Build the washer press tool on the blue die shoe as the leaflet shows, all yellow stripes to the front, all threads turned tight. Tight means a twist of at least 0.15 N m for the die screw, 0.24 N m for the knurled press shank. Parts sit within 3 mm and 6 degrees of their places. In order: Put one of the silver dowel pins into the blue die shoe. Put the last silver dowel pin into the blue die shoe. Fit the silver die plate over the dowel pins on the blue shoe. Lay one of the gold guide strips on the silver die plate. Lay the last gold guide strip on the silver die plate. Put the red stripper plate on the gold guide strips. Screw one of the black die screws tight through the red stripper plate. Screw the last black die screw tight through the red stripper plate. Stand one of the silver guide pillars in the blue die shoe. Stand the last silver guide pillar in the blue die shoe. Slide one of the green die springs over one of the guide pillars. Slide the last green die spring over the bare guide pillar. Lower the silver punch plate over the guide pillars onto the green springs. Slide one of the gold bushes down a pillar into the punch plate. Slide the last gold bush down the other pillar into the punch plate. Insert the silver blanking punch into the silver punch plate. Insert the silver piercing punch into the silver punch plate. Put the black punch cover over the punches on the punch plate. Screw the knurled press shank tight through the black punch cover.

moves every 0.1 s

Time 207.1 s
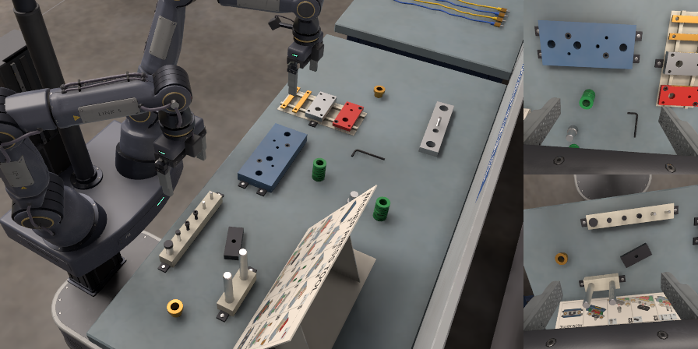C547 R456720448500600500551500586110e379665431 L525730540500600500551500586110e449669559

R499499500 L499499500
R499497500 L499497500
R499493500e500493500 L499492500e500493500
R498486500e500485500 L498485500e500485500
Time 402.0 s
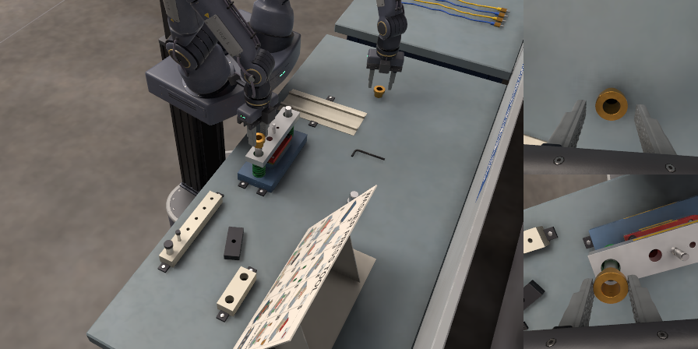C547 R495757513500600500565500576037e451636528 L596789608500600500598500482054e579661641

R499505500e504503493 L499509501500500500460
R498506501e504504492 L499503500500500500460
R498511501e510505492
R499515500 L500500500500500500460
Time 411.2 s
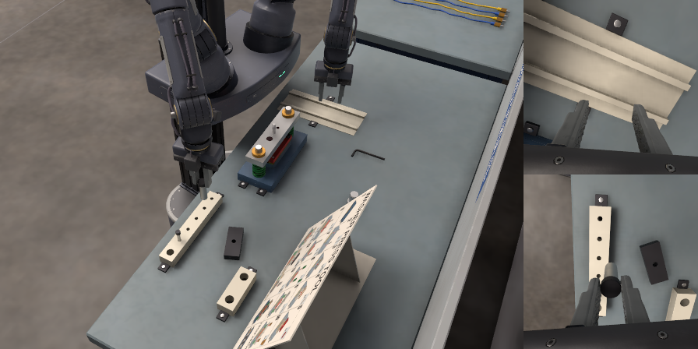C547 R462755475500600500594500465022e445639523 L553780581499600500598501482048e561650613

R530488541 L513509511
R531487542 L506504506
R530487541
R531488541
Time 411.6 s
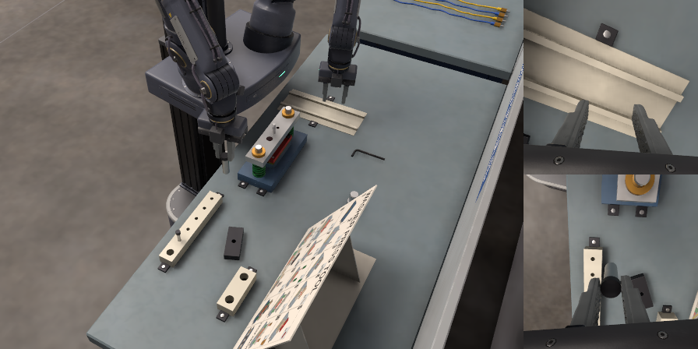C547 R474750491500600500594500465022e440635533 L555782583499600500598501482048e563652613

R531488542
R530488540
R531489541
R531493541
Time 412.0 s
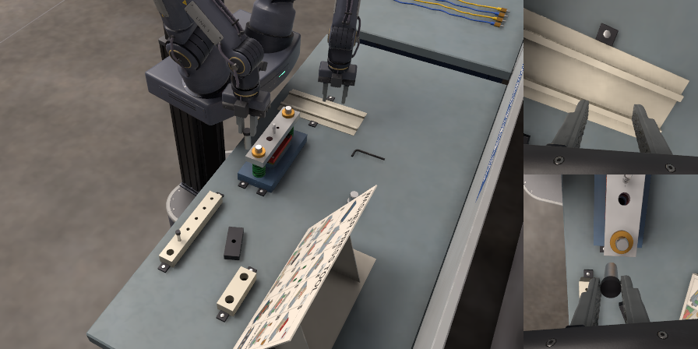C547 R490745511500600500594500465022e438634536 L555782583499600500598501482048e563651613

R531499542
R528508538
R523514532
R517513522
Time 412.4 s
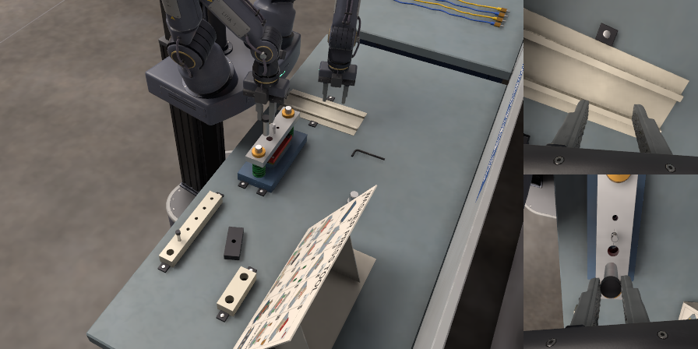C547 R501749525500600500594500465022e447634534 L555782583499600500598501482048e563651613

R510509513
R504504507
hold
hold
R499499500
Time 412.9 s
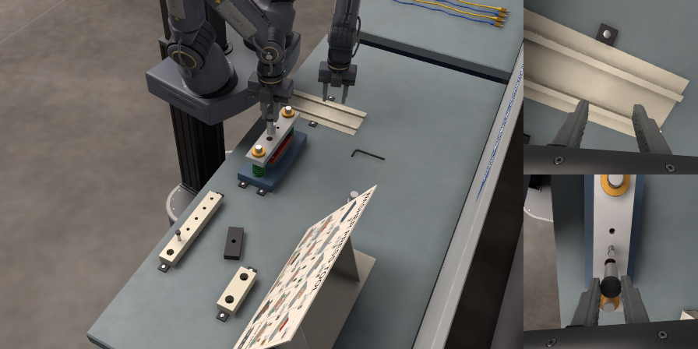C547 R503751528500600500594500465022e452634533 L555782583499600500598501482048e563651613

hold
hold
R499499500
R498499500 L499500500
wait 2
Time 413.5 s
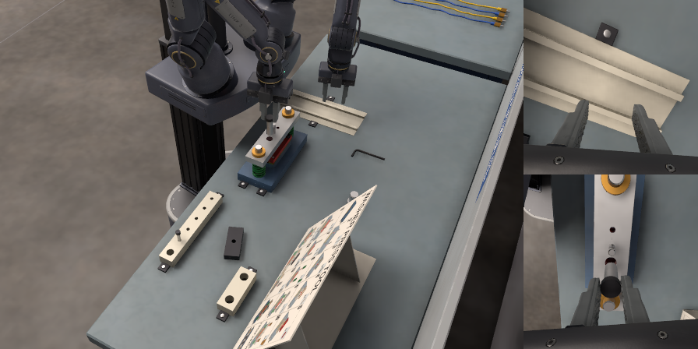C547 R503751527500600500594500465022e451634533 L555782583499600500598501482048e563652613

hold
R500506501
R500513501500500501500
R500512501
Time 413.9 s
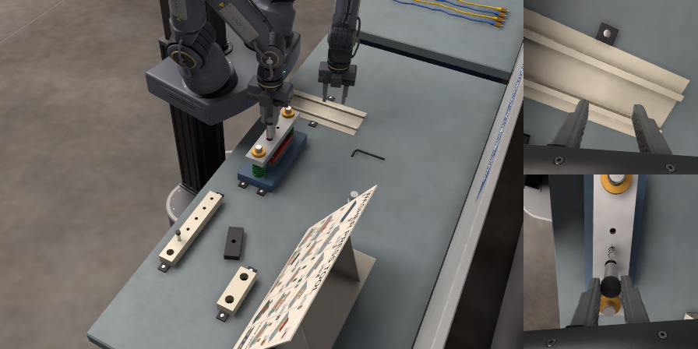C547 R503755528499600500594501465022e455634532 L555782583499600500598501482048e563652613

R500507501
R499505501
R499505501
hold
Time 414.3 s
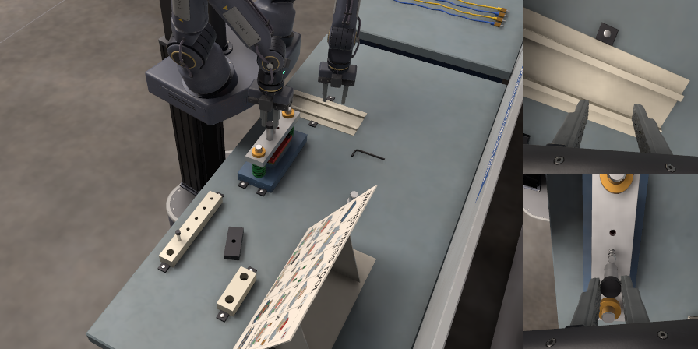C547 R503758528499600500594501465022e458635531 L555782583499600500598501482048e563652613

hold
hold
R499508501
R499518500
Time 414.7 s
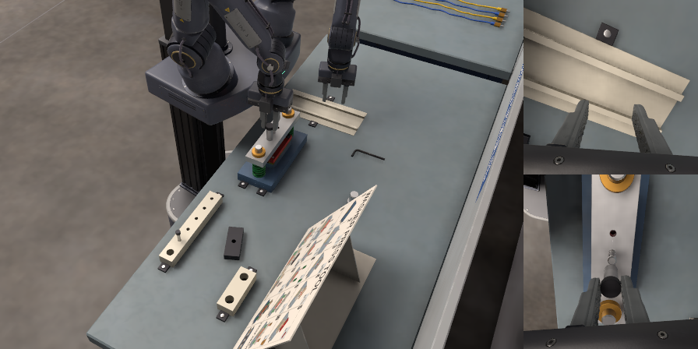C547 R503760528499600500594501465022e460635531 L555782583499600500598501482048e563652613

R499521500501500500500
R499520501
R499515501
R499511501
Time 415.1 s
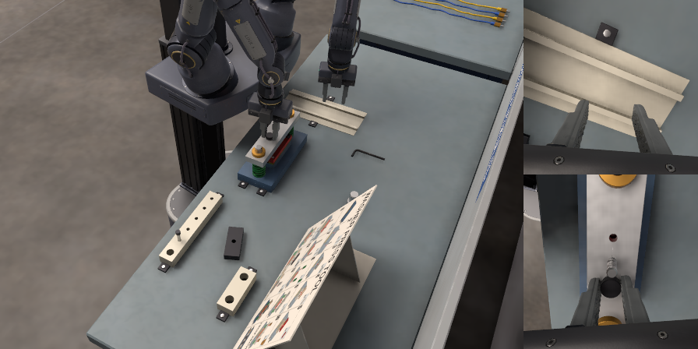C547 R503768528499600501594501465022e470639527 L555782583499600500598501482048e563652613

R499505501e506503496
Re501502497
hold
hold
R500500500500500500511
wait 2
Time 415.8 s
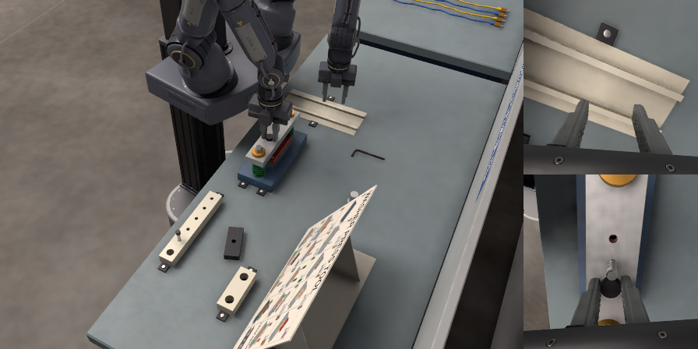C547 R503769528499600501594501465022e471639527 L555782583499600500598501482048e563651613

R499500501
hold
R499500501
R499493501
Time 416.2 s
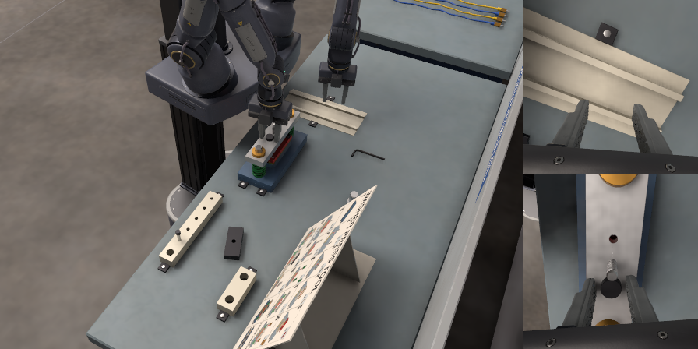C547 R503769528499600501594501465033e471639527 L555782583499600500598501482048e563652613

R500481501
R497475497
R492478491499501500500
R484485482500502500493
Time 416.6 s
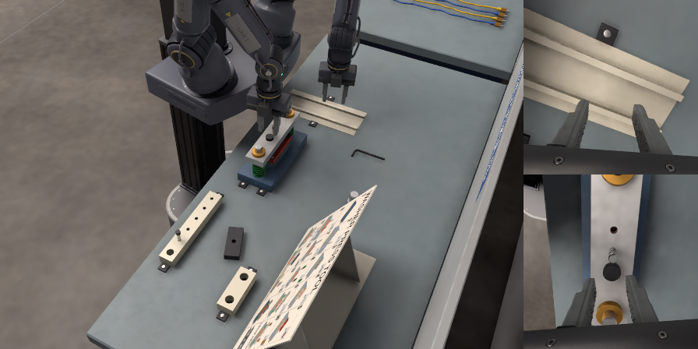C547 R502761526500600501594501465033e460636529 L555782583499600500598501482048e563651613

R475491470500502500500
R469496463500502500500
R467500461500503500500
R467504460499503500500
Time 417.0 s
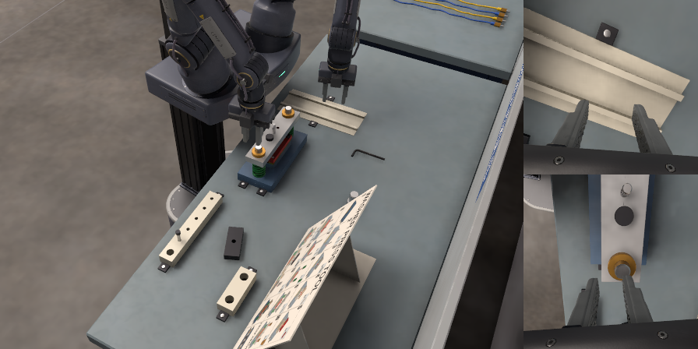C547 R489759511500600501592501461026e449636529 L555782583499600500598501482048e563652613

R468508461499503500500
R468510461499503500500
R468510462
R467510461499502501500
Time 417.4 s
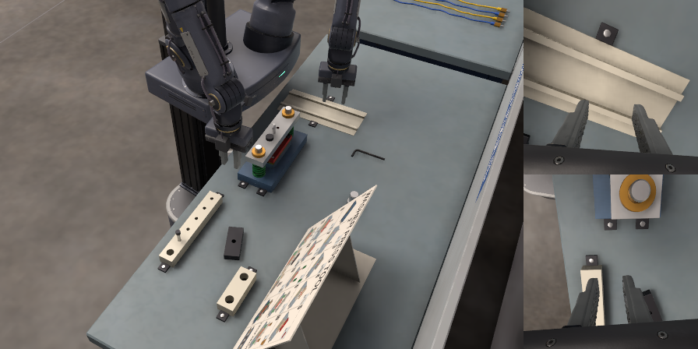C547 R476763494500600501591500458026e447638524 L555782583499600500598501482048e563652613

R467510461499503501500
R469510463500503500500
R468510462500503500500
R468510461499502500500
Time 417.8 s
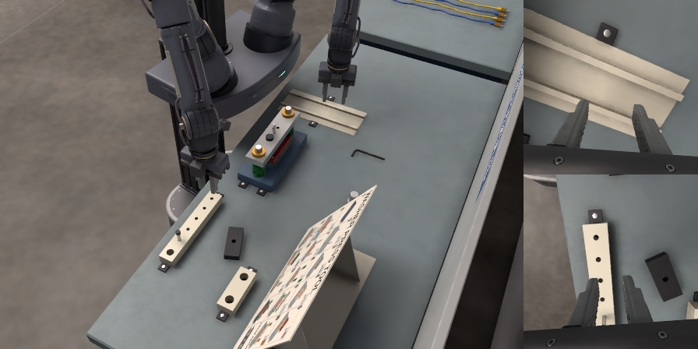C547 R461768476500600501588501453026e446643515 L555782583499600500598501482048e563652613

R468510462499502500500
R470510464499503500500
R473509468499503500500e490517481
R478506474 L500499501
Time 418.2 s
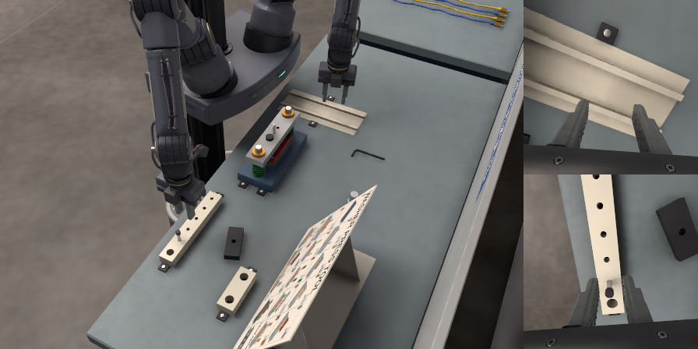C547 R448772460500600500587500450026e442650506 L555782583499600500598501482048e563651613

R485503483
R492501492
R498500498500501500500
hold
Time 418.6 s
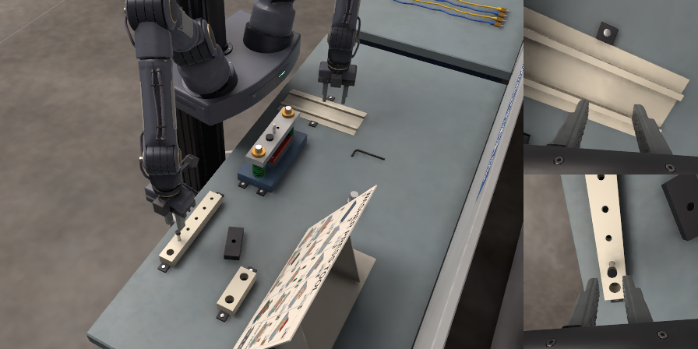C547 R444774455500600501586500449026e441653503 L555782583499600500598501482048e563651613

hold
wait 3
R500498502
hold
R500499502
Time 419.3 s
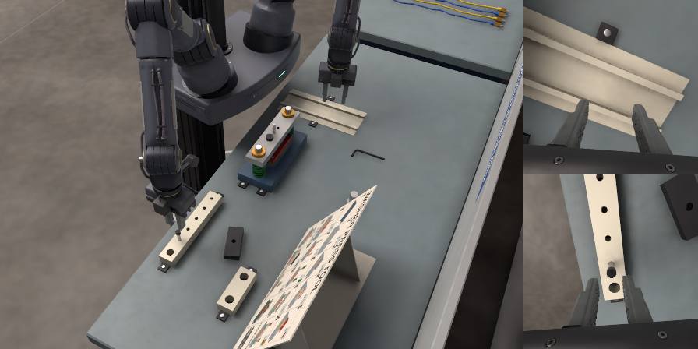C547 R444773455500600500586500449026e441653504 L555782583499600500598501482048e563651613

hold
hold
R501509501
R501518501
R500520501
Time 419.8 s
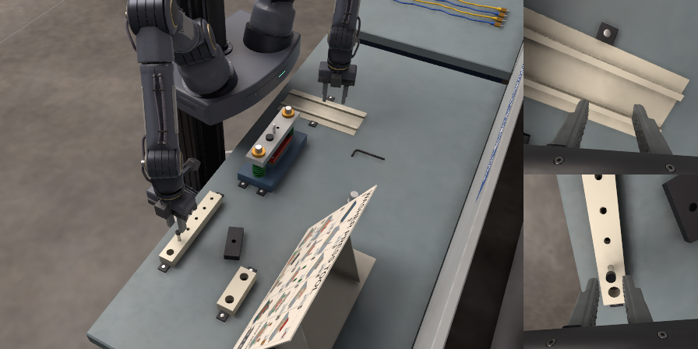C547 R444778455500600501586500449026e441656501 L555782583499600500598501482048e563651613

R500516501499500500474
R500510502
hold
hold
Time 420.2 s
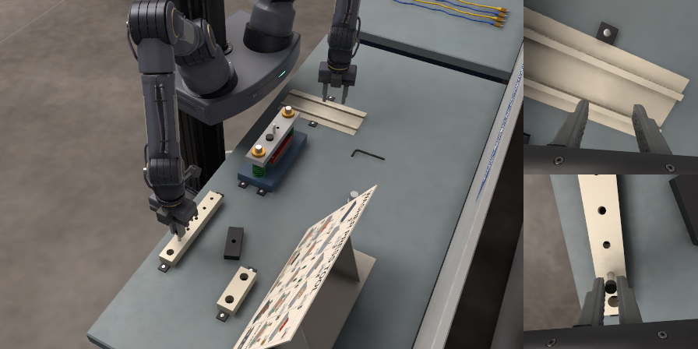C547 R444783455500600500586500449012e442658498 L555782583499600500598501482048e563651613

R500499501
hold
hold
hold
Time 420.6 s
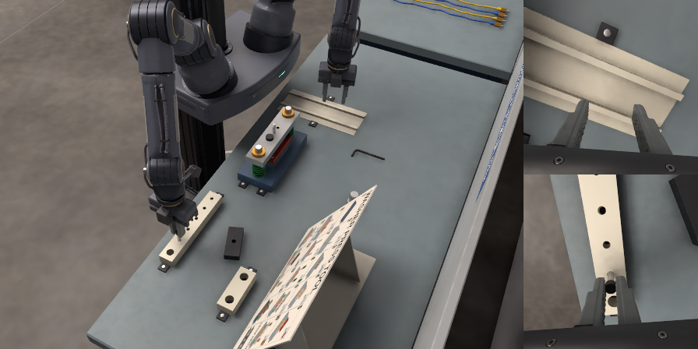C547 R444783455500600500586500449011e442658498 L555782583499600500598501482048e563651613

hold
R500493501
R500486501
R500477501
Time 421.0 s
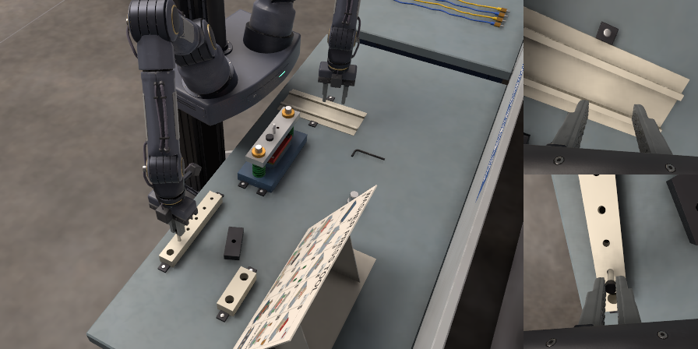C547 R444780455500600500586500449011e442657500 L555782583499600501598501482048e563651613

R501471502
R506471507
R513475514
R524479522
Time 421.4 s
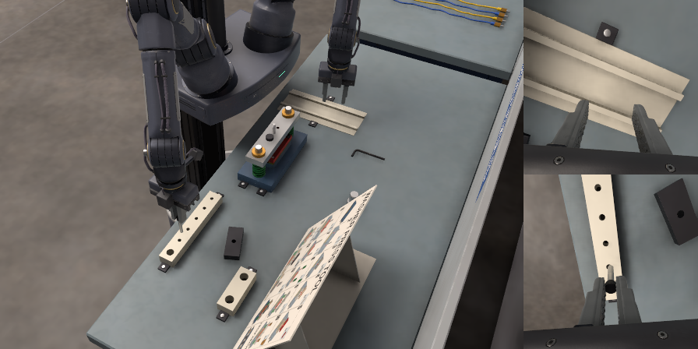C547 R446770457500600500586500449012e442649508 L555782583499600500598501482048e563651613

R534481530
R536483533
R536483535
R536483535
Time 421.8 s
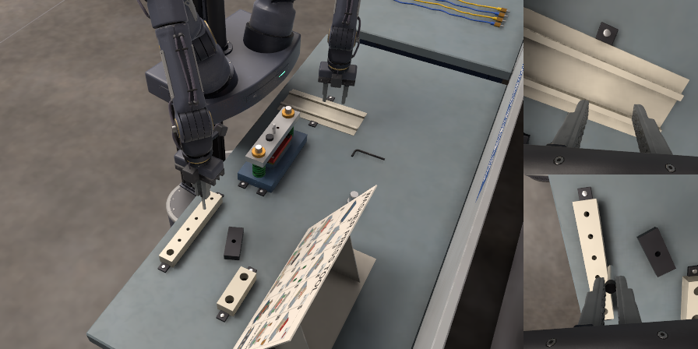C547 R461762469500600500586500449012e445642518 L555782583499600501598501482048e563651613

R535483536
R533483537
R532483538
R532483539
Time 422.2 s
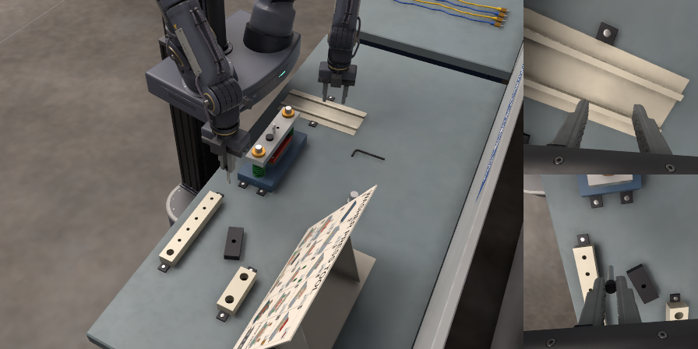C547 R478754487500600499586500449012e444637527 L555782583499600501598501482048e563651613

R530483540
R528484541
R527484542
R526486543
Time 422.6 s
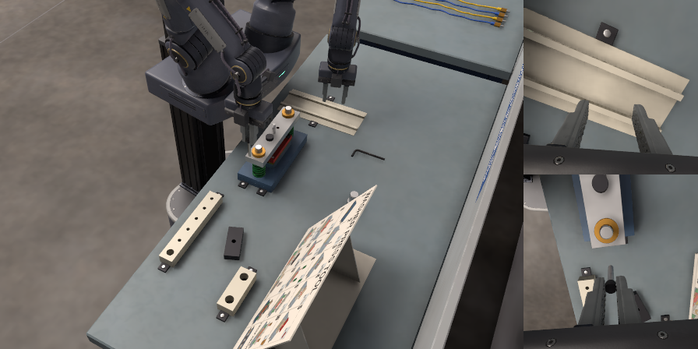C547 R491747504500600499586500449012e441634533 L555782583499600500598501482048e563651613

R525490544
R525492546
R523494546
R521497545
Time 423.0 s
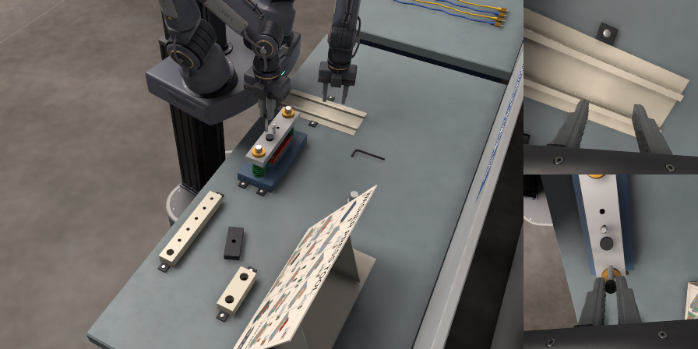C547 R502743524500600499586500449012e443633535 L555782583499600500598501482048e563651613

R520500543
R515509533
R509518522
R504519512e522504492
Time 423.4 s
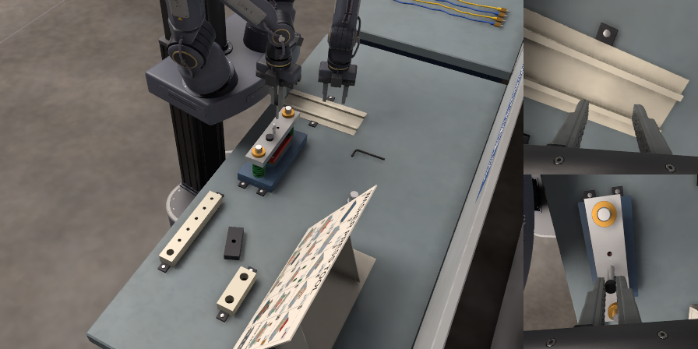C547 R509747538500600499586500449012e453634534 L555782583499600500598501482048e563651613

R502514506
R500507502
hold
hold
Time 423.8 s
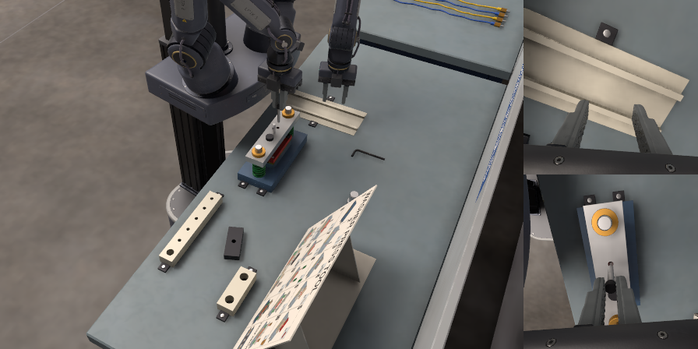C547 R510751539500600500586500449012e457634532 L555782583499600500598501482048e563651613

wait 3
R499500500
hold
R499500500
hold
hold
R499506500
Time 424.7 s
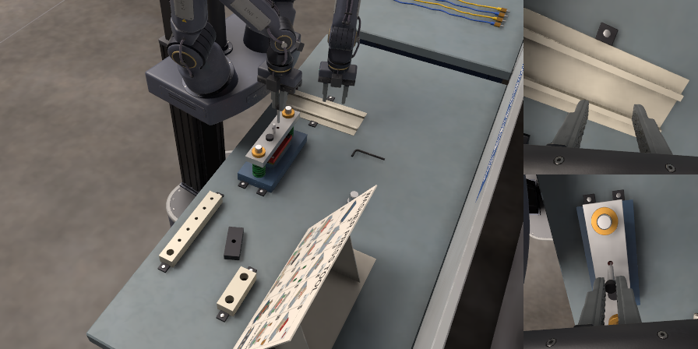C547 R509751539500600500586500449012e457635532 L555782583499600500598501482048e563651613

R499512500
R499511500
R499507501
R499506501499500500500
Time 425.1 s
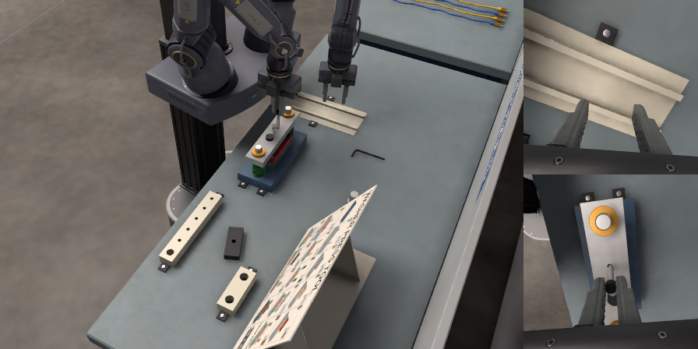C547 R509756539500600500586500449012e462635531 L555782583499600500598501482048e563651613

R499505501
R499503501
hold
hold
hold
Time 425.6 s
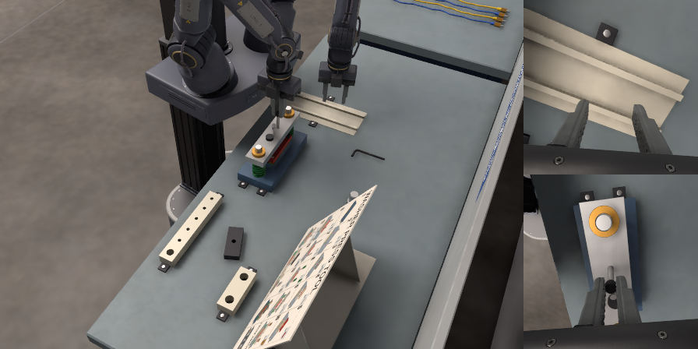C547 R509757539500600499586500449012e463636531 L555782583499600500598501482048e563651613

R500508500
R500518500501500500500
R499522501
R499520501
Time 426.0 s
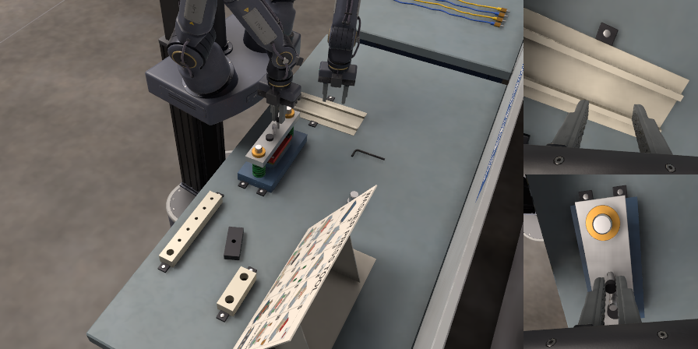C547 R509764539500600500586500449012e470638529 L555782583499600500598501482048e563651613

R499516501500500500500
R499511501
R499505500
R499501500
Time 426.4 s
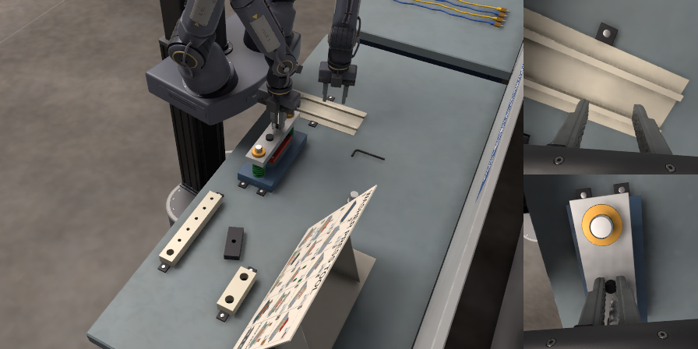C547 R509769539500600500586500449012e477640529 L555782583499600500598501482048e563651613

hold
hold
R499500501500500500512
hold
hold
